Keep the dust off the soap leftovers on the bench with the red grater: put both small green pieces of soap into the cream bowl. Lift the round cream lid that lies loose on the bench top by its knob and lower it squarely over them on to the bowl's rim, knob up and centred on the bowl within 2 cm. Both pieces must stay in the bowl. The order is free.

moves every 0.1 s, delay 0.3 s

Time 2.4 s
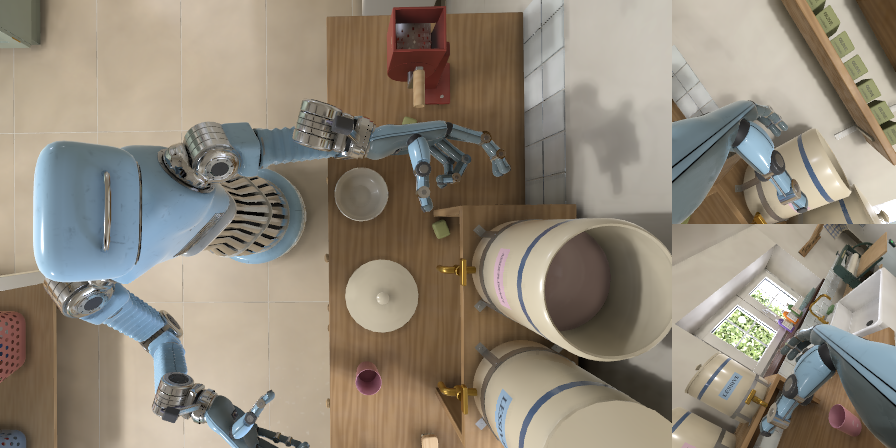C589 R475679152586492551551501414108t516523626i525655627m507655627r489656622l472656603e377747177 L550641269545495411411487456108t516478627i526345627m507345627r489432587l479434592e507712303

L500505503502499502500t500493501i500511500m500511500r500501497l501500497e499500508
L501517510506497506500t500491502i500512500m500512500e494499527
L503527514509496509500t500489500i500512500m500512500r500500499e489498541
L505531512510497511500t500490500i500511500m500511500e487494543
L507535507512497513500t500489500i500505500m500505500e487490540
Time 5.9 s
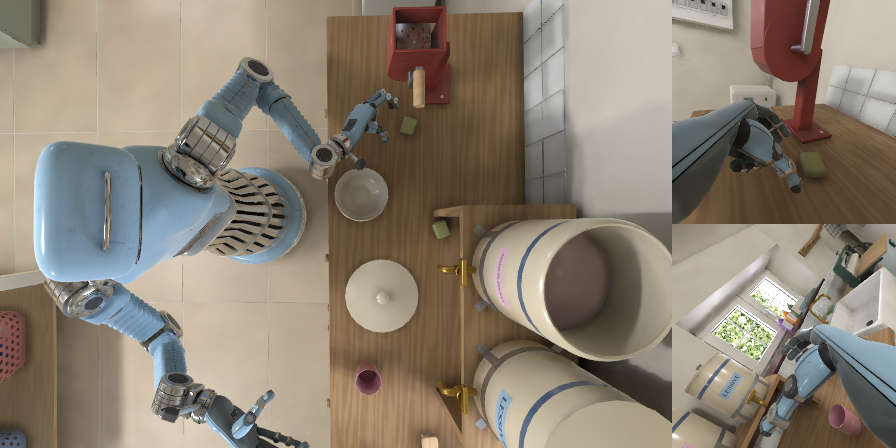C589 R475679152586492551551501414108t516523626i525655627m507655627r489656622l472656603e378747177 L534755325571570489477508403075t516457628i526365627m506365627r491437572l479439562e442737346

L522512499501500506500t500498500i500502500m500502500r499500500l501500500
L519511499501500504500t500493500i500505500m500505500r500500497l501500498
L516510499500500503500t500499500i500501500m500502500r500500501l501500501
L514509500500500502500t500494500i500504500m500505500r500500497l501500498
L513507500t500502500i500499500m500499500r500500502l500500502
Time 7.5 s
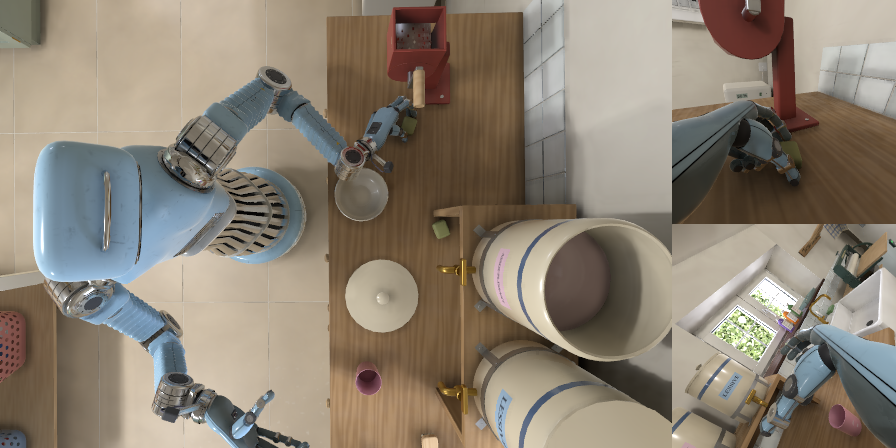C589 R475679152586492551551501414108t516523626i525655627m507655627r489656622l472656603e377747177 L548764325563577490476506403057t516448628i526375628m507374627r491437572l479439563e454738341

L500501500t500487500i499508500m500509499
Lr500500496l501500496
L500498498t500486498i499511499m500512498r500500496l501500497
L499486489497503501500r499500496l501500497
L499472479494506502500r499500496l500500497
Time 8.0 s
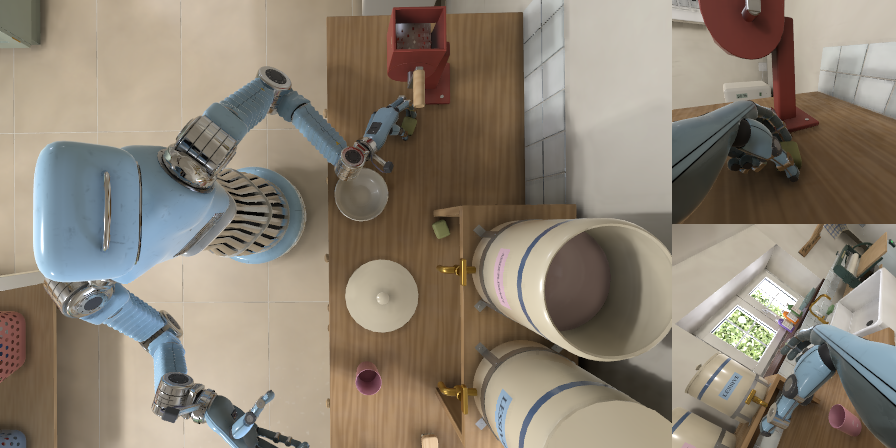C589 R475679152586492551551501414108t516523626i525655627m507655627r489656622l472656603e377747177 L548764325563577489476506403048t516441628i525378627m507377627r491438568l480439559e454738341

L500467474492510502500t501487499r499500496l500500497e510492505
L502469473491514502500
L502472475491516502500r500499497l500500497
L501474478492517502500
L499478480492517502500
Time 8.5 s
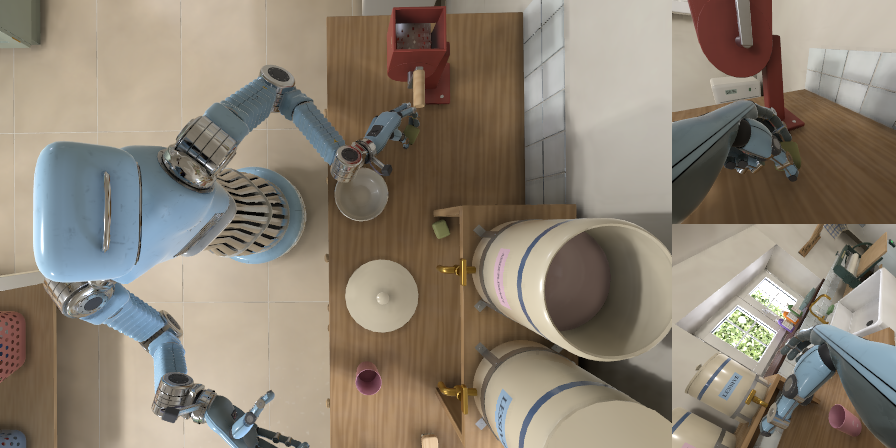C589 R475679152586492551551501414108t516523626i525655627m507655627r489656622l472656603e378747177 L548753315559577475465496406047t516441628i525378628m507377627r491439562l479439554e457737341

L498480482493518502500r499499498l500499498e496489512
L498482483494518501500e495488513
L496484484494518501500e493489512
L495485485494518501500r500498499e491490512
L494486487495518501500
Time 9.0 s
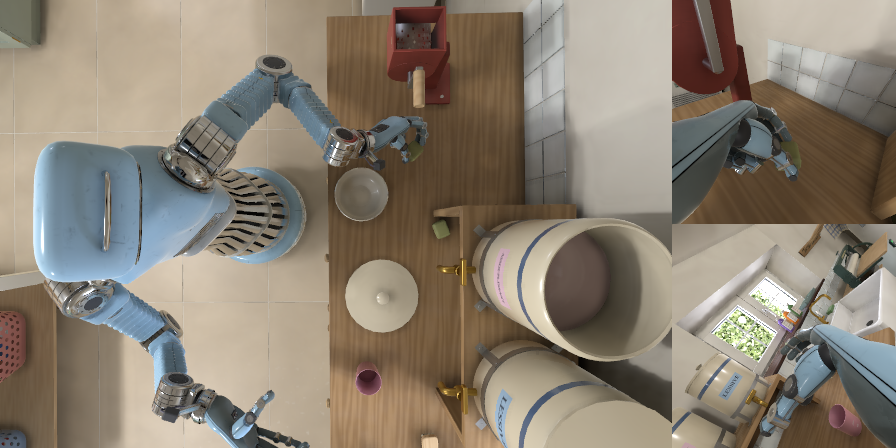C589 R475679152586492551551501414108t516523626i525655627m507655627r489656622l472656603e377747177 L548740302543573447438482424047t516441628i525378627m507377627r490438559l478438551e457732346

L493488488495518500500
L492490488496518500500
L491491489496518499500
L490492490496518499500
L489494491497518499500
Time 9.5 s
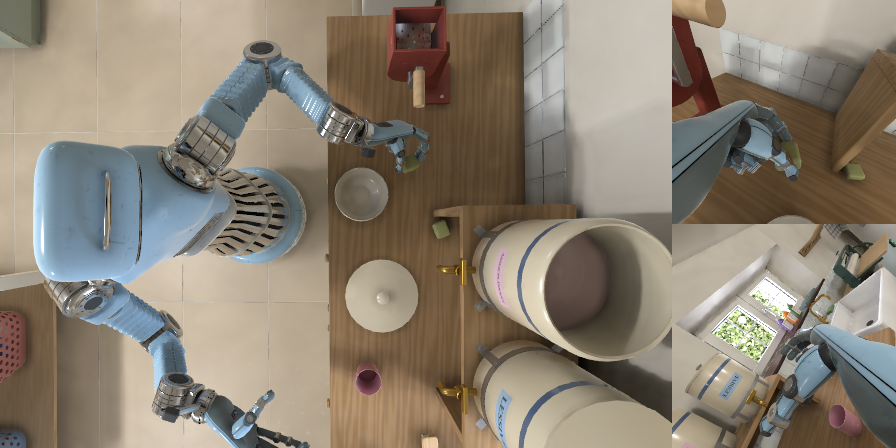C589 R475679152586492551551501414108t516523626i525655627m507655627r489656622l472656603e377747177 L544733293521567429417474451047t516441628i525378627m507377627r490436558l478437551e453727352

L488496492497518498500
L487498492497518497500
L485500493497518496500
L483503493498518495500
L482505493499517494500
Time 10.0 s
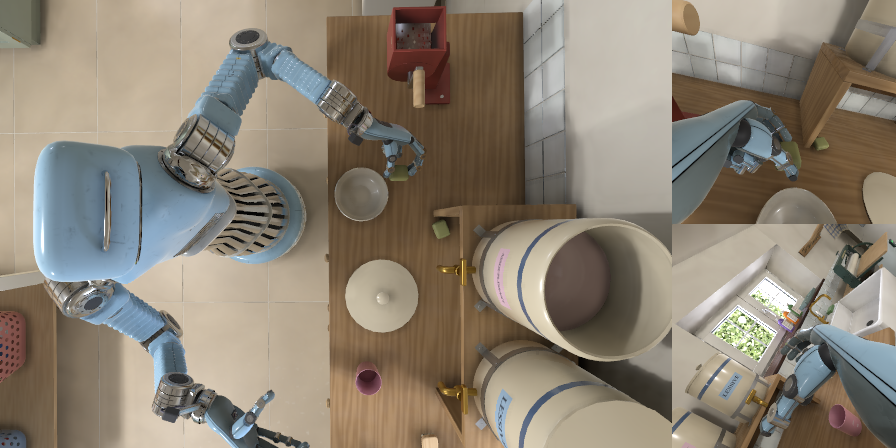C589 R475679152586492551551501414108t516523626i525655627m507655627r489656622l472656603e377747177 L537729287496563422405475484047t516441628i525378627m507377627r490436558l478437551e446722357

L482507494500517493500
L480510494500516493500
L479514493501516492500
L479518492503515490500
L481518491505513490500
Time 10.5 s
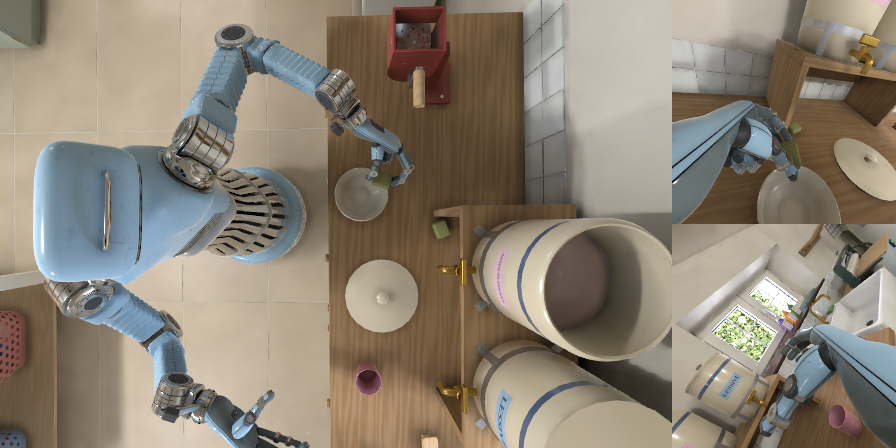C589 R475679152586492551551501414108t516523626i525655627m507655627r489656622l472656603e377747177 L526732283477563426403485518047t516441628i525378627m507377627r490436558l478437551e438721359

L483517489506511491500
L487513485505509494500
L491508483503507496500
L496503489502504498500
hold
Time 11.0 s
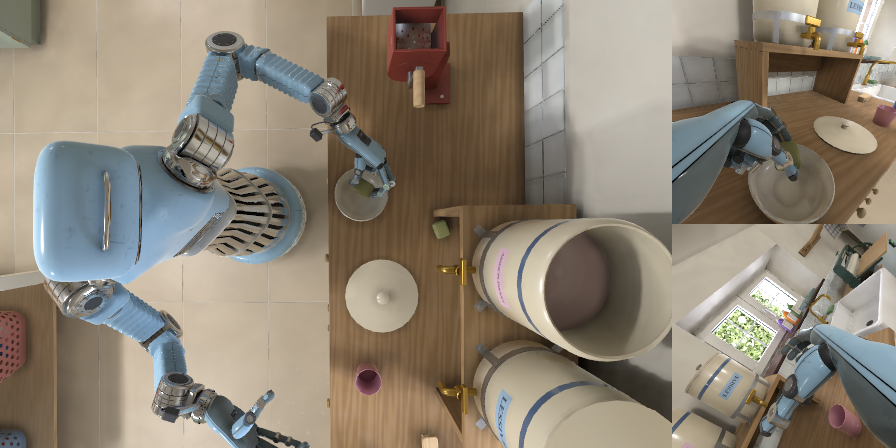C589 R475679152586492551551501414108t516523626i525655627m507655627r489656622l472656603e377747177 L516741278472573438409499541047t516441628i525378628m507377627r490436558l478437551e430725357

hold
L499504500503500498500
L498510498507500497500
L497513498509500496500t502487499m499512498l501500500
L498513498508501495500
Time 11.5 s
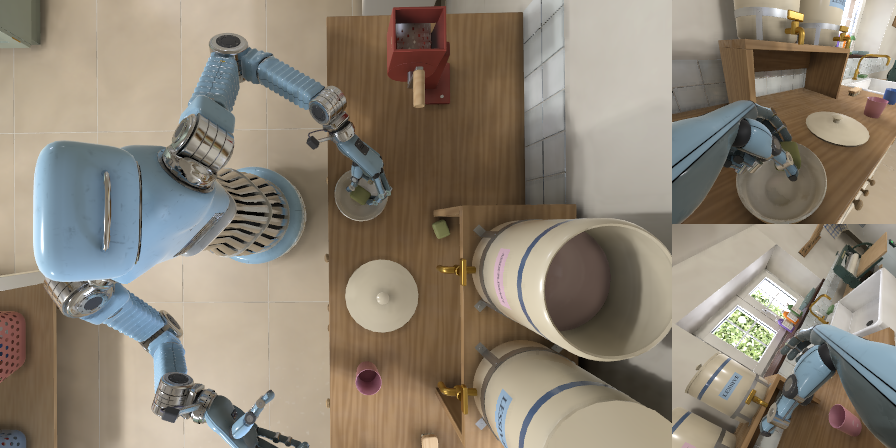C589 R475679152586492551551501414108t516523626i525655627m507655627r489656622l472656603e377747177 L514743274471576442411500545047t516441628i525378627m507377627r490436558l478437551e431725356

L498514498507500496500
L498515498507500497500
L498515498506500497500
L498514498505500497500
L498512498504500498500
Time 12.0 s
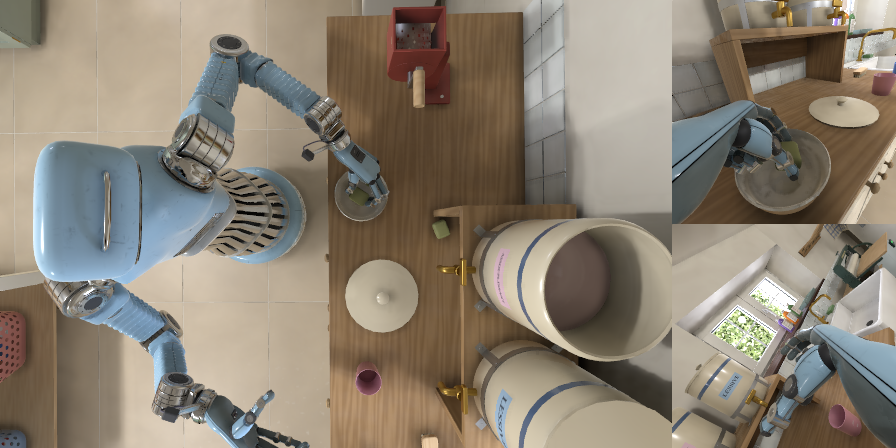C589 R475679152586492551551501414108t516523626i525655627m507655627r489656622l472656603e377747177 L513751274476585454411500545047t517441628i525378627m506377627r491436558l478437551e431726356

L499510498503500499500
L499506499502500499500
hold
hold
hold
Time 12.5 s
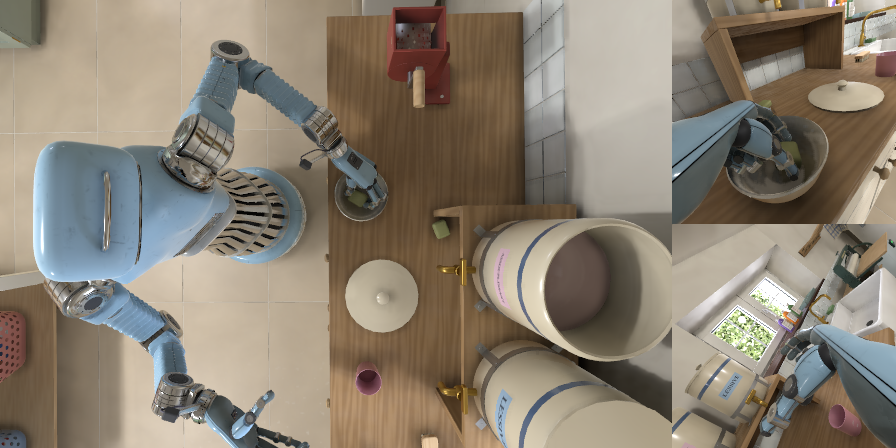C589 R475679152586492551551501414108t516523626i525655627m507655627r489656622l472656603e378747177 L513758273479590461411499546047t517441628i525378627m506377627r491436558l478437551e430729354

L500500500500499500500t500491499i500508499m500509498
Lt500497500i500503500m500503500
L500499500500499500500t500501500i500499500m500499500
Lt500503500i500497500m500497500
Lt500503500i500496500m500497500
L500500500m500498500
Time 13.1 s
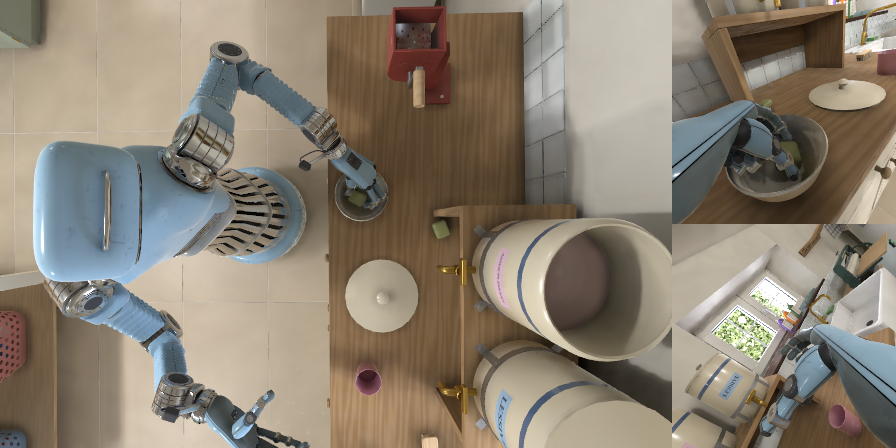C589 R475679152586492551551501414108t516523626i525655627m507655627r489656622l472656603e377747177 L513758273480590461411500545048t517442628i525378627m506377627r491436558l478437551e429729353

Lt500502500i500499500r500500501l500500501
Lt500502500r500499504l501501505
Lt500503500r500501505l501501504
L505490501t500506500i500496500m500496500r500501509l502501507
L512474502502500499500r500501507l500500504
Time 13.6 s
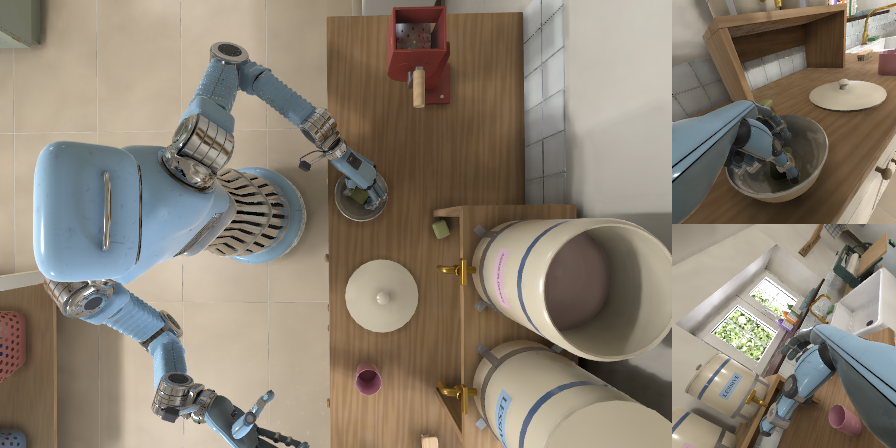C589 R475679152586492551551501414108t516523626i525655627m507655627r489656622l472656603e377747177 L513758273480590461410500544055t516445628i525374628m506373627r491436558l478437551e429730353

L521466498505499497500r499499505l500499504
L530466492508499495500t500502500r500500503l501500502
L536473484512498494500r500500503l501500502
L538483476514496493500
R500500500 L536493470515494493500r500500502l501500502
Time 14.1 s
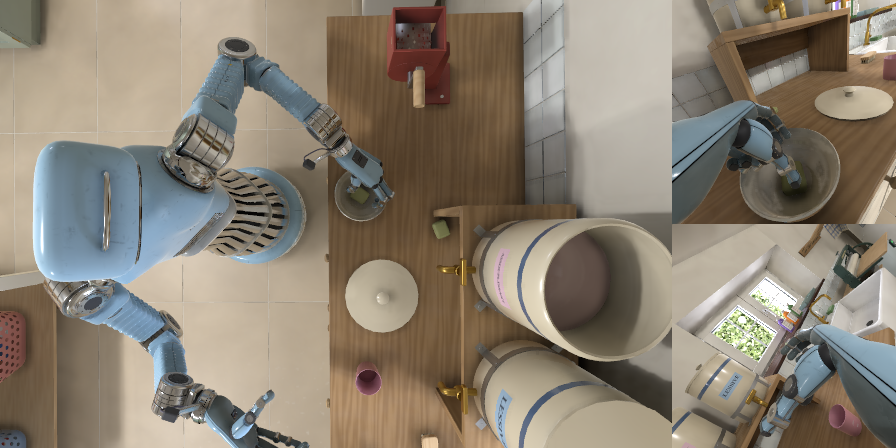C589 R475679153586492551551501414108t516523626i525655627m507655627r489656622l472656603e378747177 L518749273483592464410500544065t516451628i525370628m506370627r491437568l478438559e438727355

L534500466515492494500
L532505465514491494500
L530508464514490494500l501501501
L527511465514490495500
L525513465513489496500
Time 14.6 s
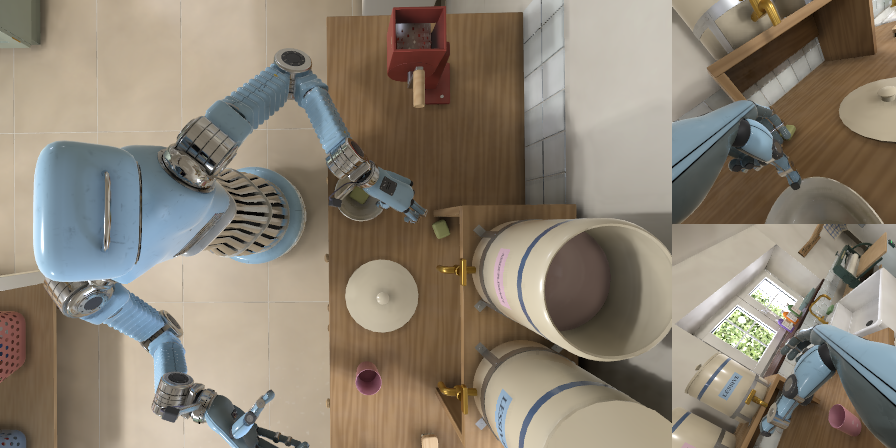C589 R475679153586492551551501414108t516523626i525655627m507655627r489656622l472656603e378747177 L539742261494599488406499535066t516452628i525370628m506370627r491437571l479439562e474724344

L523514467513488497500
L522514470513488497500
L520514473512488498500
L519513477512488498500
L519511482512488498500
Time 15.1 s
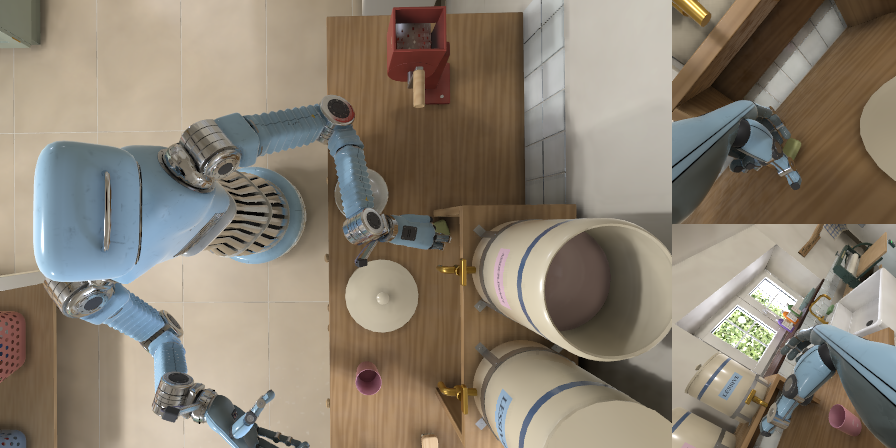C589 R475679153586492551551501414108t516523626i525655627m507655627r489656622l472656603e378747177 L555748245501599514401499514066t516452628i525370628m506370627r491437572l480440563e497725314

L518509487512488499500
L516506493511489500500
L515503498510491500500
L514500501509493500500
L512497502507494500500
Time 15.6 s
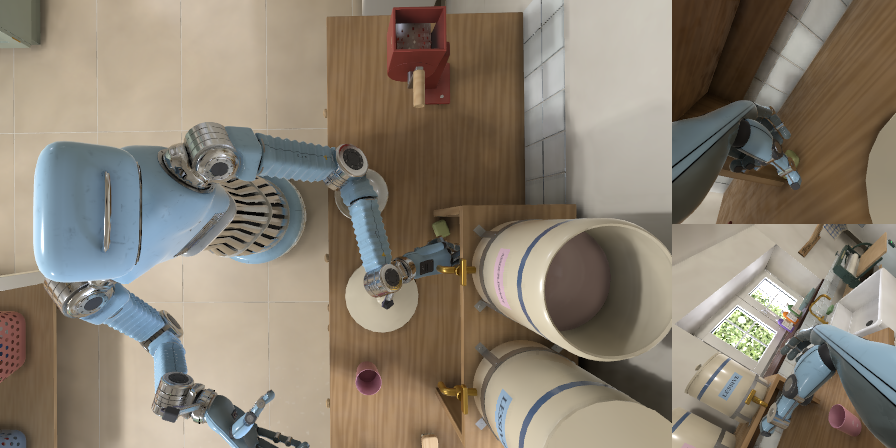C589 R475679152586492551551501414108t516523626i525655627m507655627r489656622l472656603e378747177 L567753236498593536401502489066t516452628i525370628m506370627r491437572l480440563e503723285

L507497501505496501500
L503499500
hold
hold
hold
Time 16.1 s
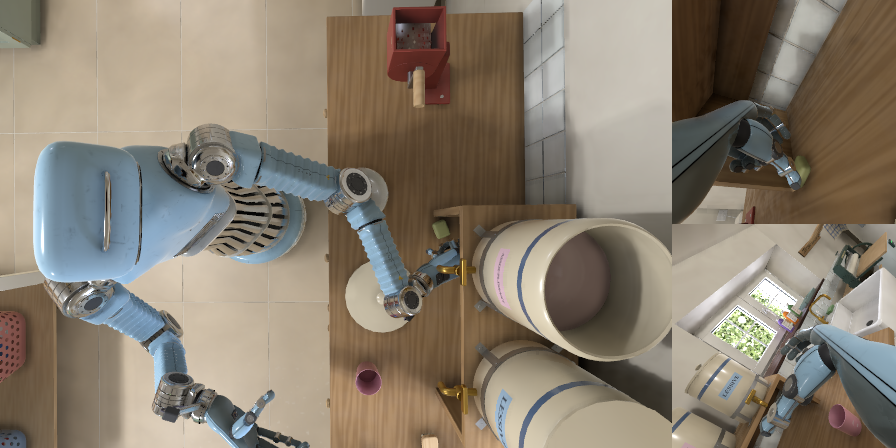C589 R475679152586492551551501414108t516523626i525655627m507655627r489656622l472656603e378747177 L574751237490587549403503475066t516452628i525370628m506370627r491437572l480440563e505717272

hold
L500509507503500500500t500496500i500504500m500505500
L500517515505501500500
L500519518505501501500t500496500i500504500
L501517517504500501500r500500499l500500499
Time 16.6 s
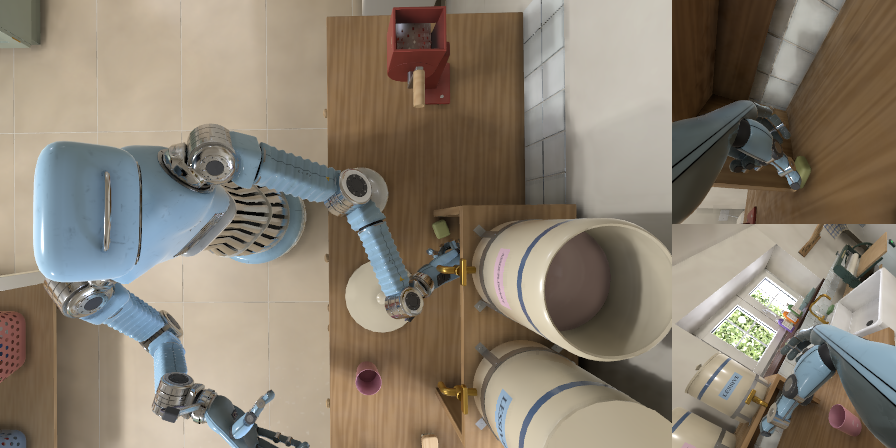C589 R475679152586492551551501414108t516523626i525655627m507655627r489656622l472656603e378747177 L574752237491586549403503475066t516452628i525370628m506370627r491437572l480440563e505717272

L500515515503500500500t500501500i501500500r499500500l501500500
L500512513503500500500t500498500i500502500m500502500r500500498l501500499
L500510511t500499500i500501500m501500500r499500500l501500500
L500508508501500500500t500499500i499500500
L500505505i500499500m500499500r500500501
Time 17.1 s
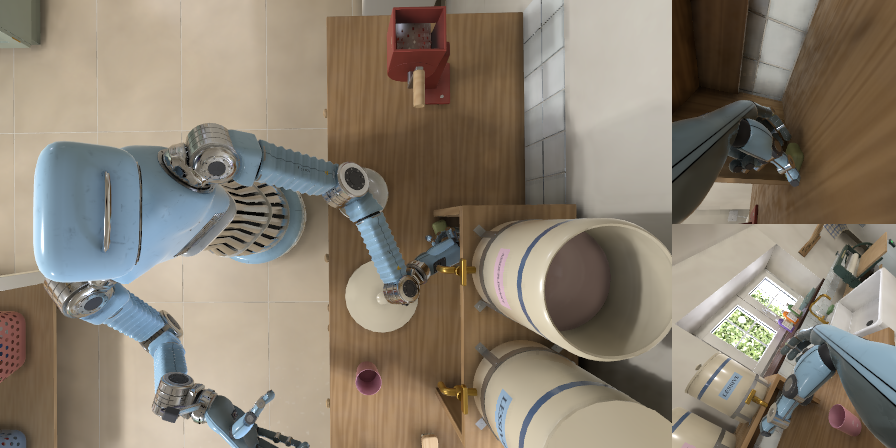C589 R475679152586492551551501414108t516523626i525655627m507655627r489656622l472656603e378747177 L574761246490582556403504476058t516449628i526374628m506374627r491437572l479440562e504721277

hold
hold
hold
Lt500489499i500512500m500512500
hold
Lt500489499i500512500m500512500
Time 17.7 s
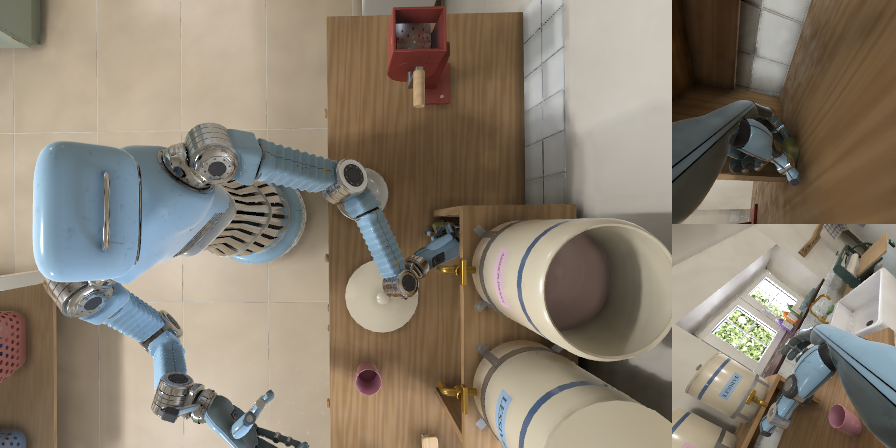C589 R475679152586492551551501414108t516523626i525655627m507655627r489656622l472656603e377747177 L574764249490581558403505477056t516447628i525375627m507375627r491437572l480440562e503722279

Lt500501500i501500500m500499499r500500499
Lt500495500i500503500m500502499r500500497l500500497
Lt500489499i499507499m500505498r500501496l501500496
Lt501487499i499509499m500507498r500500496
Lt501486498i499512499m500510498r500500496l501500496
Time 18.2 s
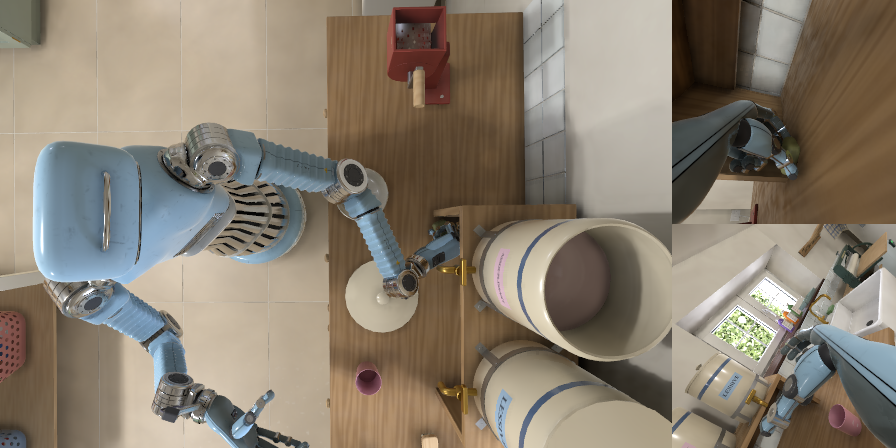C589 R475679152586492551551501414108t516523626i525655627m507655627r489656622l472656603e378747177 L574764249490581558403505476041t516440627i526382627m507383627r491437572l480440562e503722279

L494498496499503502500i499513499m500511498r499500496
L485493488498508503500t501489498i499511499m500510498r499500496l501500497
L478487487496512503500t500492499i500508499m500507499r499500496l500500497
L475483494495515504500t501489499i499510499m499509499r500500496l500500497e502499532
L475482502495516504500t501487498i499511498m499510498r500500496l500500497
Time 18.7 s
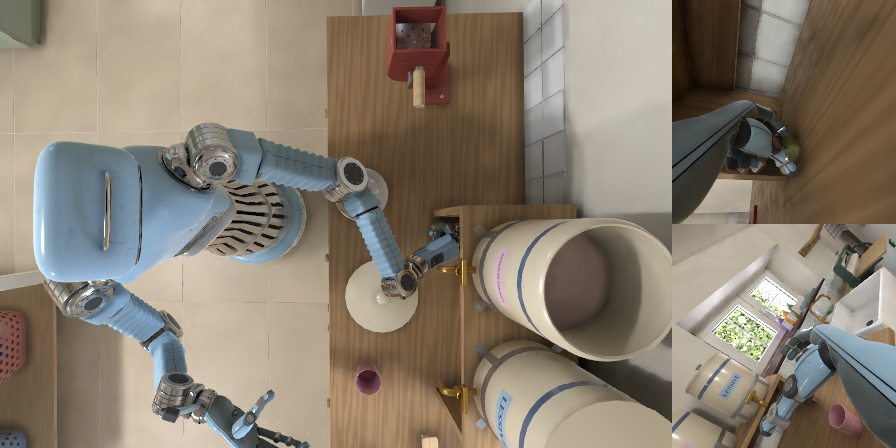C589 R475679152586492551551501414108t516523626i525655627m507655627r489656622l472656603e378747177 L573763248491581557402503480036t516436627i525382627m507384627r491438565l479439556e503723280

L476483506496517504500r500499497l500499497
L478483508496517504500
L479483510495517504500r499498498l500499498
L479483511495517505500
L480483513495517504500
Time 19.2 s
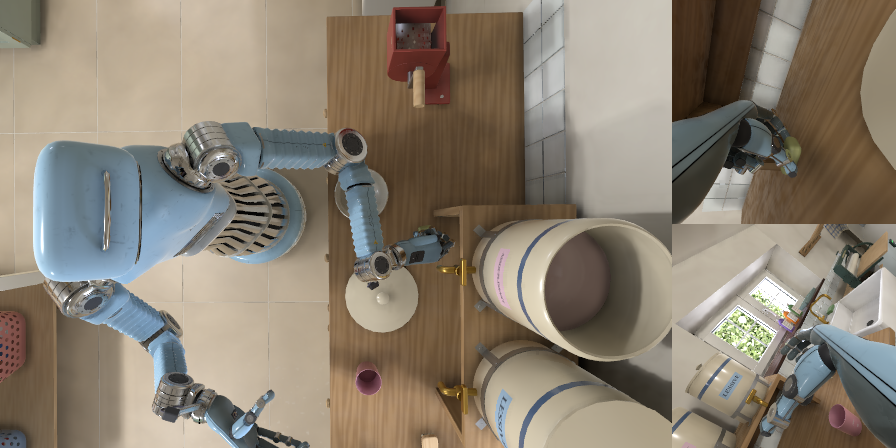C589 R475679153586492551551501414108t516523626i525655627m507655627r489656622l472656603e377747177 L560755246503586551401497510036t516436627i525383627m506385627r491438560l478438552e503723297

L482484514495517504500r499498499
L484485515495517504500
L485486516495517503500
L486487517495517503500
L486489519495518502500
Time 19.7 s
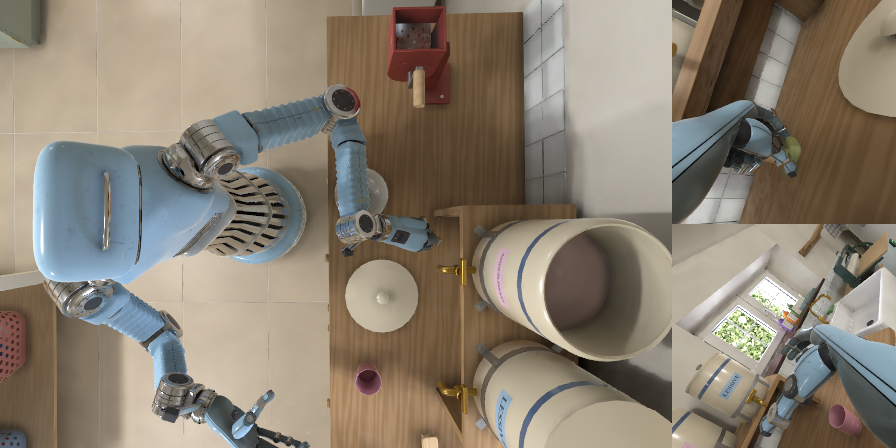C589 R475679153586492551551501414108t516523626i525655627m507655627r489656622l472656603e377747177 L550746252512591540410493543036t516436627i525383627m506385627r490436558l478438551e498717321

L485492521495518501500
L482496523496517501500
L478499523496517501500
L473501523497518500500
L468502522498518500500
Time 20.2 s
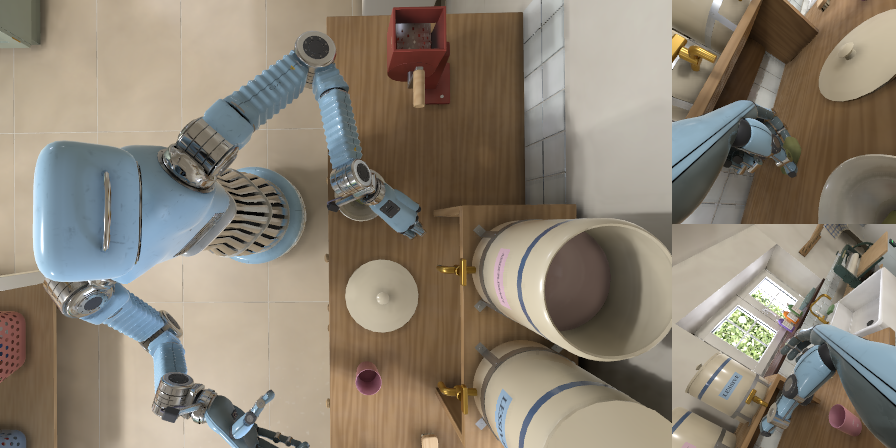C589 R475679153586492551551501414108t516523626i525655627m507655627r489656622l472656603e377747177 L542741261520594526430496571036t516436627i525383627m506385627r490436558l478438551e485706346

L466503520499517500500
L466503517500515500500
L468503513500513501500
L472503509500510501500
L481503505500506501500e484498505
